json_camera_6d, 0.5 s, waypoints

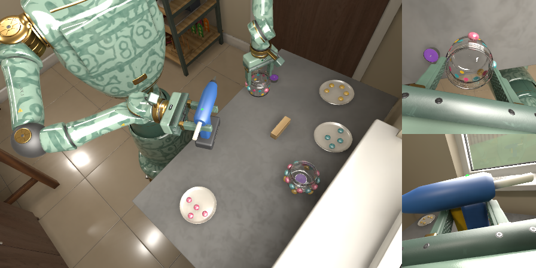R 25 -41 667, 95 16 -27, -27 84 -47, 50. L 220 -216 967, 16 51 84, -90 42 -9, 77. Base. Camera 1625, -16 -51 -84
{"right": {"position": [0.025, -0.041, 0.667], "rotation": [-0.156, -0.517, -0.841, -0.272, 0.842, -0.467], "gripper": 0.050}, "left": {"position": [0.220, -0.216, 0.967], "rotation": [0.400, 0.749, -0.528, -0.903, 0.420, -0.088], "gripper": 0.077}, "base": [0.000, 0.000, 0.000]}

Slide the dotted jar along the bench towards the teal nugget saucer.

{"right": {"position": [0.025, -0.041, 0.667], "rotation": [-0.157, -0.516, -0.842, -0.272, 0.842, -0.466], "gripper": 0.048}, "left": {"position": [0.220, -0.216, 0.966], "rotation": [0.400, 0.749, -0.529, -0.903, 0.421, -0.088], "gripper": 0.072}, "base": [0.049, 0.001, -0.004]}
